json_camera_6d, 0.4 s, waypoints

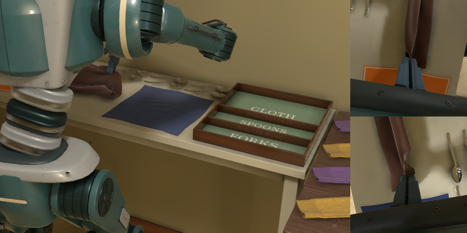R -198 -150 1643, -35 69 63, 42 -49 77, 2. L -387 -191 1711, 39 87 30, -45 47 -76, 3. Base. Camera 719, 1 -89 -46
{"right": {"position": [-0.198, -0.150, 1.643], "rotation": [-0.839, -0.532, 0.116, 0.416, -0.488, 0.768], "gripper": 0.002}, "left": {"position": [-0.387, -0.191, 1.711], "rotation": [0.803, -0.164, -0.572, -0.448, 0.468, -0.762], "gripper": 0.003}, "base": [0.000, 0.000, 0.000]}

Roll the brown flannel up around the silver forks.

{"right": {"position": [-0.199, -0.149, 1.642], "rotation": [-0.853, -0.514, 0.095, 0.391, -0.508, 0.767], "gripper": 0.004}, "left": {"position": [-0.388, -0.189, 1.709], "rotation": [0.793, -0.150, -0.591, -0.466, 0.476, -0.746], "gripper": 0.005}, "base": [0.000, 0.000, 0.000]}
